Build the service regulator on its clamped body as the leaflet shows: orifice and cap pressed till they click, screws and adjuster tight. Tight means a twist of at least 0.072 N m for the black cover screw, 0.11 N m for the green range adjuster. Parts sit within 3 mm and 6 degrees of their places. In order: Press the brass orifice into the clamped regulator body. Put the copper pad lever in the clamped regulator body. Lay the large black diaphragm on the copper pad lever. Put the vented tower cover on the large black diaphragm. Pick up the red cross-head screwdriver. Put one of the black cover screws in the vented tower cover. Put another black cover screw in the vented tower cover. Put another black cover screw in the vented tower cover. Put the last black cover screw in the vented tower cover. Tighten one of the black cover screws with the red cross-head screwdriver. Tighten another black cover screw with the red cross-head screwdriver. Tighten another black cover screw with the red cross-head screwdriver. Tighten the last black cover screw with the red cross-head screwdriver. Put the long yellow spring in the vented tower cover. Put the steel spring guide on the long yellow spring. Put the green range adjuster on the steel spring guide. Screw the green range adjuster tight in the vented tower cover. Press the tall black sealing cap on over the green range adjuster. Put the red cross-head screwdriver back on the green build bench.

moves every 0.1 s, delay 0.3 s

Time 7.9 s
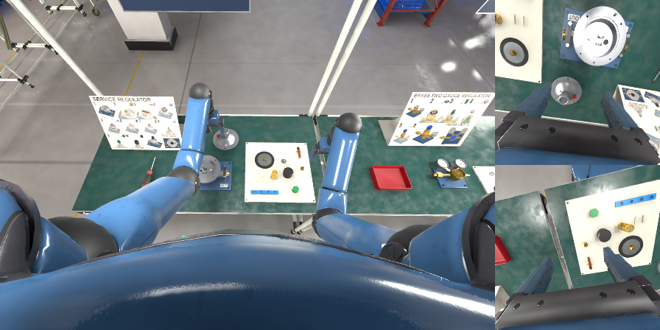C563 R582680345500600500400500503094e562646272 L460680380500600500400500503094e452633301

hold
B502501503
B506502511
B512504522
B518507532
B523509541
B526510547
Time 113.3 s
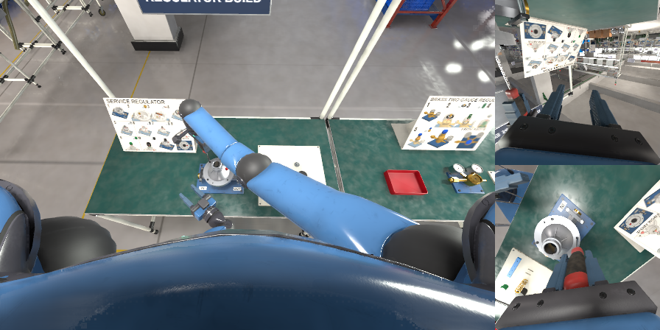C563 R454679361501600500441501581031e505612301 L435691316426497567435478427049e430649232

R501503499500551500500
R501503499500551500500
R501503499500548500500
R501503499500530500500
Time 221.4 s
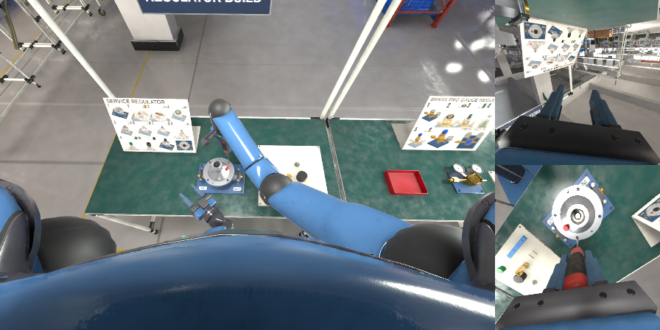C563 R478678360500600500404500529030e522629293 L435691315426497567435478427049e430649232

R499500500500446500500
R499500499500446500500
R499499499500446500500
R499499498501446500500
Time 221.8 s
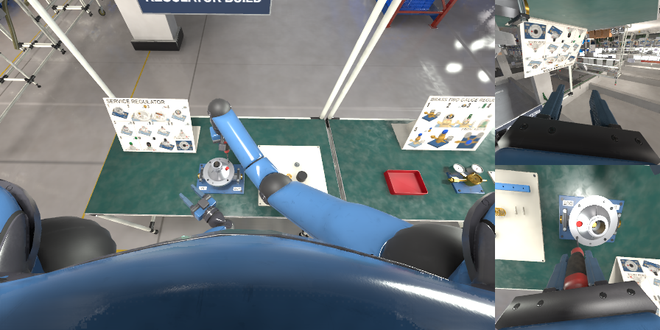C563 R477678360500600500409499458030e521629293 L436691315426497567435478427049e430649232

R500500498501446500500
R500500498500446500500
R500499499500446500500
R500499499500445500500
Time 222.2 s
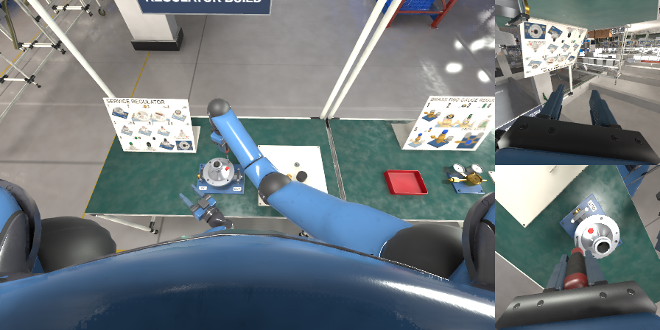C563 R477678359500600500470500405030e521629293 L436691315426497567435478427049e430649232

R501499499500446500500
R501499499500446500500
R501500499501450500500
R501503499501469500500
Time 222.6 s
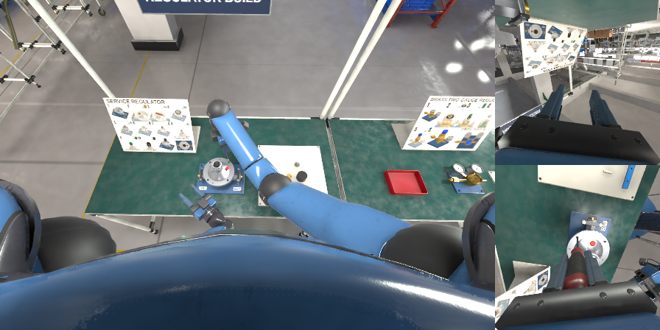C563 R477678359500600499559500419030e521629293 L436691315426497567435478427049e430649232

R500506499500493500500
R500504499500521500500
R499503500500544500500
R499503501499553500500
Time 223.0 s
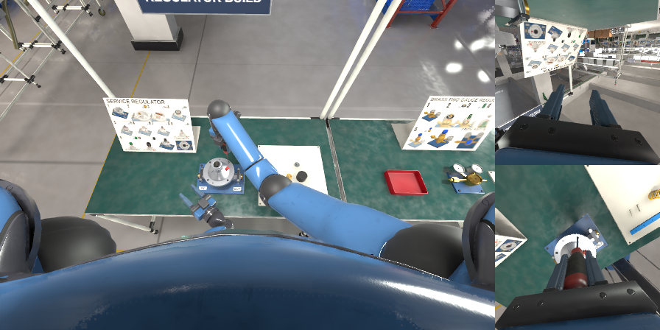C563 R477679359500600500590500456030e521630292 L435691315426497567435478427049e430649232

R499502501499554501500
R499502501500555501500
R499502501500555501500
R500502501500555501500
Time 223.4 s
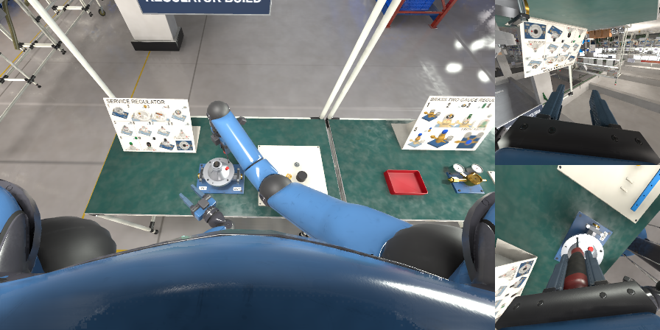C563 R477679359500600500545500411030e521629293 L435691316426497567435478427049e430649232

R500502501500555501500
R500502501500555500500
R500502501500555500500
R501502501500555501500
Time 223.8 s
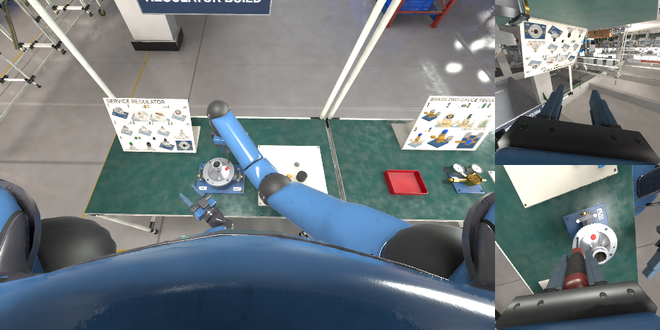C563 R477679359500600500464500407030e521629293 L435691316426497567435478427049e430649232

R501502501500555501500
R501502501500555501500
R501502501500555500500
R501502500500555500500
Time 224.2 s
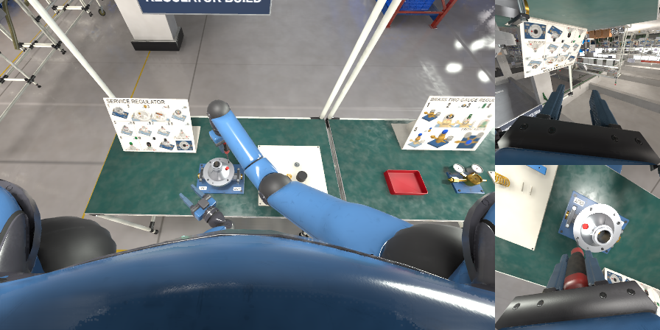C563 R478679360500600500407500463030e521629294 L436691316426497567435478427049e430649232

R501502500501555500500
R502502500501555500500
R502502500501555500500
R502502499500555500500
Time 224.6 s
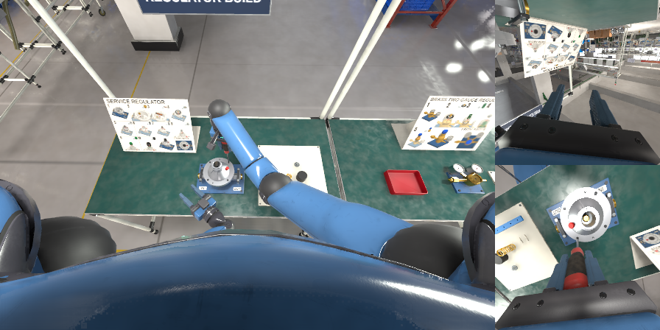C563 R478680360500600500410500544030e521629293 L435691316426497567435478427049e430649232

R501502499500555500500
R501502499500555500500
R501502499500555500500
R500502499500555499500
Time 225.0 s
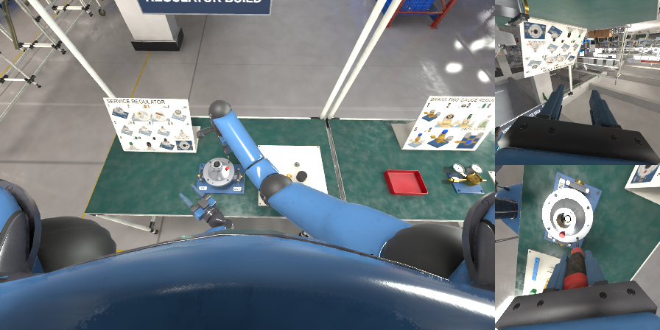C563 R478680359500600500473500596030e522630293 L435691316426497567435478427049e430649232

R500502499500551499500
R500502499500532500500
hold
hold
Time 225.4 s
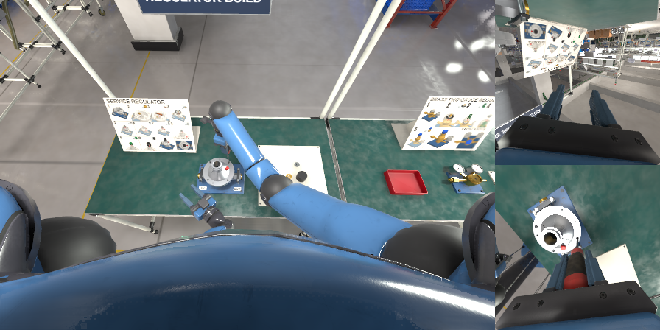C563 R478680359500600500552500585030e522630293 L435691316426497567435478427049e430649232

hold
R501499500
R501496500500497500500
R501495500500477499500
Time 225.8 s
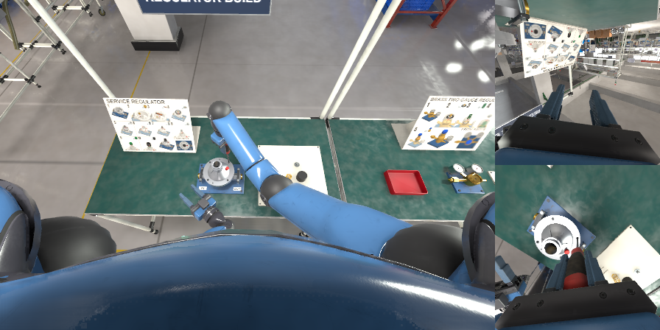C563 R478680359500600500567500574030e522630292 L435691316426497567435478427049e430649232

R501497500500456499500
R500499501500448500500
R500500501500446500500
R500500501500446500500
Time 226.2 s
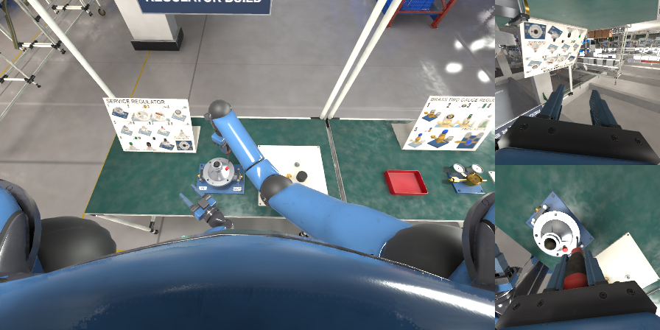C563 R478678359500600500537500593030e522630292 L436691315426497567435478427049e430649232

R500500501500446500500
R500499501500446500500
R499499501500446500500
R499499501500446500500
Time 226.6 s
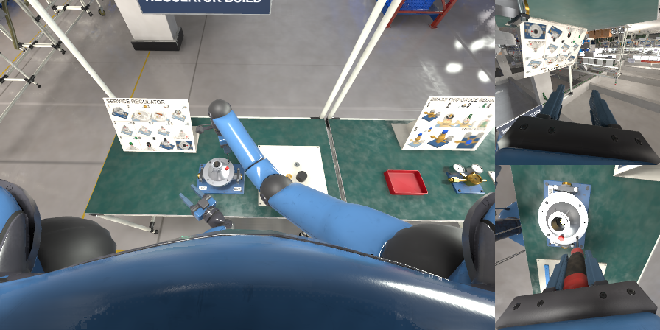C563 R478679359500600500457500590030e522630293 L435691315426497567435478427049e430649232

R499499501500446500500
R499499500500446500500
R499500500500446500500
R498500500500446500500
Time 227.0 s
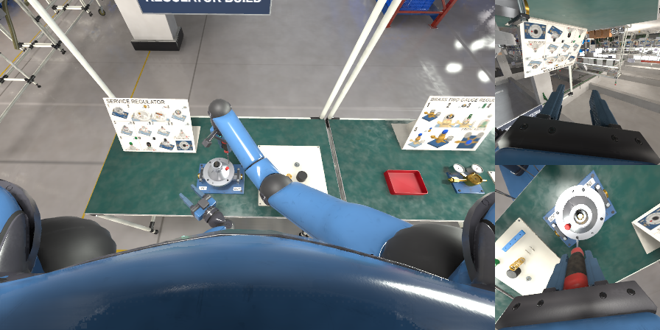C563 R478678360500600500404500529030e522629293 L435691315426497567435478427049e430649232

R498499499500446500500
R499499499500445500500
R499499499500446500500
R499499499500446500500
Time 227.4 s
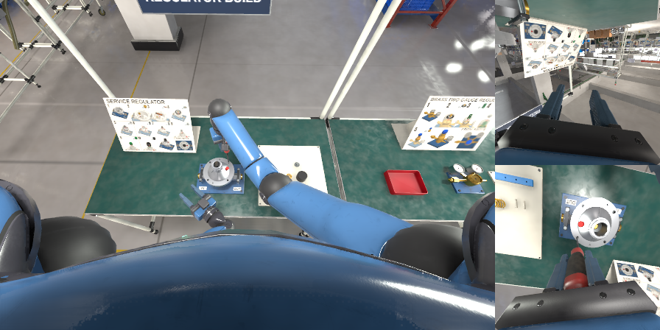C563 R477678360499600500414499449030e521629293 L435691315426497567435478427049e430649232

R500500498501446500500
R500500498501446500500
R500499498500446500500
R500499499500445500500
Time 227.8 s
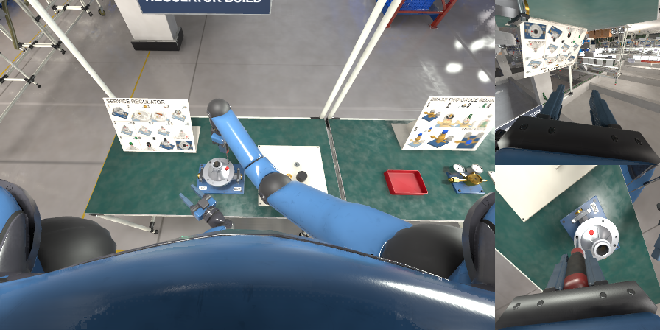C563 R477678359500600500480500402030e521629293 L436691315426497567435478427049e430649232

R501500499500445500500
R501500499500446500500
R501500499500450500500
R501502499501469500500
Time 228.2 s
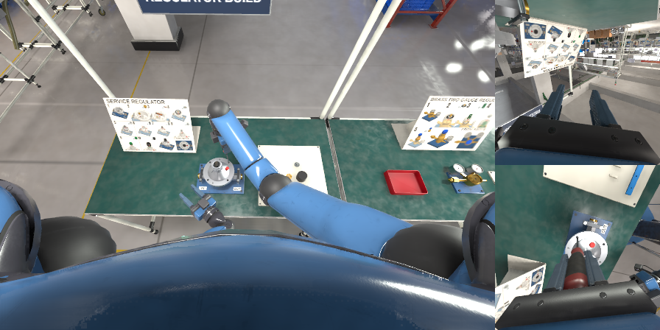C563 R477679359500600500568500426030e521629293 L436691315426497567435478427049e430649232

R500505499501493500500
R500504500500522500500
R499503500499544500500
R499503500499553500500
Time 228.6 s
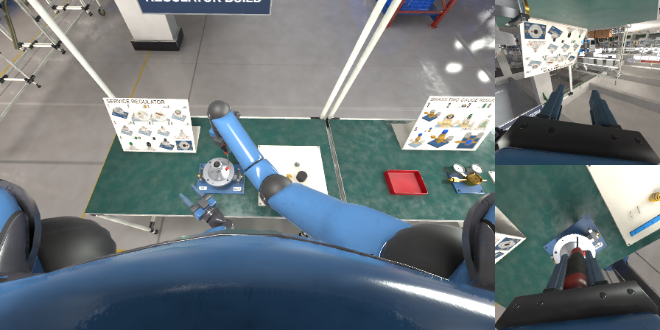C563 R477679359500600500587500451030e521630292 L435691316426497567435478427049e430649232

R499502501500554500500
R499502501500555501500
R500502501500555501500
R500502501500555501500
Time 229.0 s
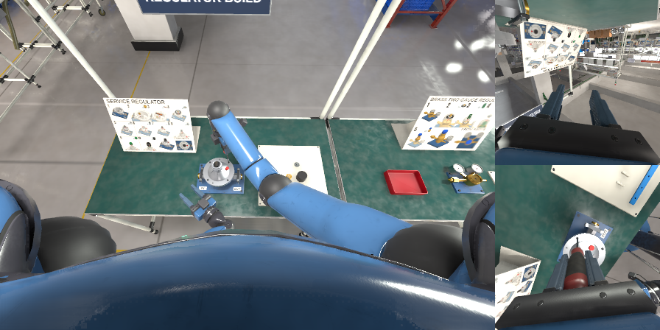C563 R477680359500600500526500403030e521629293 L435691315426497567435478427049e430649232

R500502501500555501500
R500502501500554500500
R500502502500555500500
R501502501500555501500
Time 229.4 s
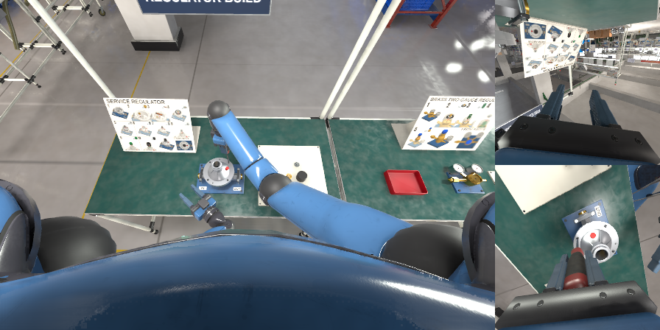C563 R477680359500600500455500411030e521629293 L435691316426497567435478427049e430649232

R501502501500555501500
R501502501500555500500
R501502501500555500500
R502502500501554500500
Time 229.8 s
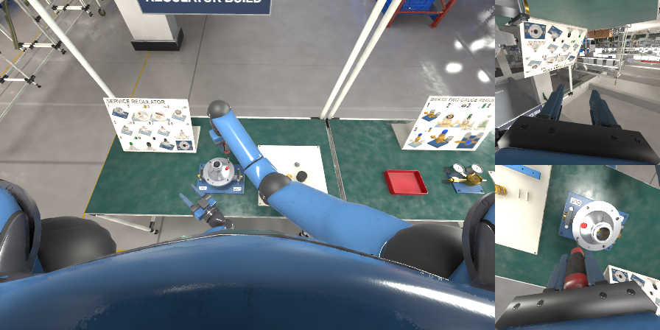C563 R478680360500600500404500474030e521629294 L435691316426497567435478427049e430649232

R502502500501554500500
R502502500500555500500
R501502500500555500500
R501502499501555500500
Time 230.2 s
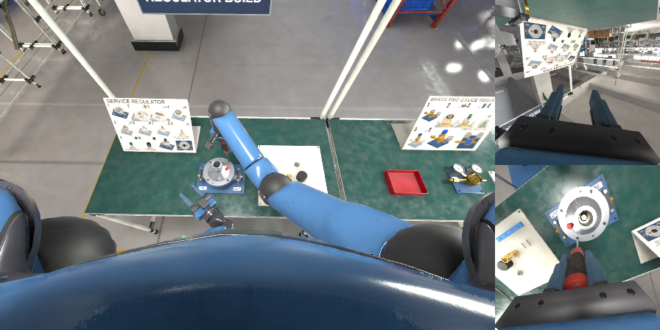C563 R478680360500600500415500553030e522629293 L436691316426497567435478427049e430649232

R501502499501555500500
R501502499500555500500
R501502499500555500500
R500502499500555500500
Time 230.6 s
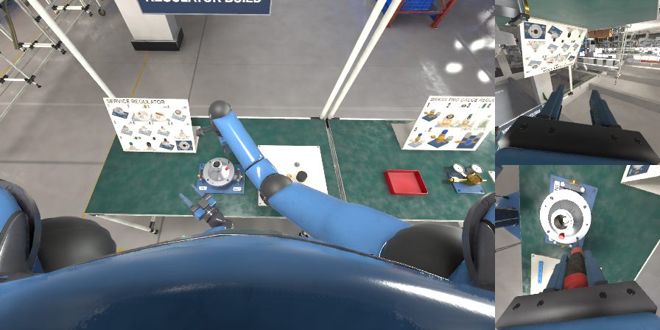C563 R478680359500600500493500600030e522630293 L435691316426497567435478427049e430649232

R500502499500551500500
R500502499500532500500
hold
hold
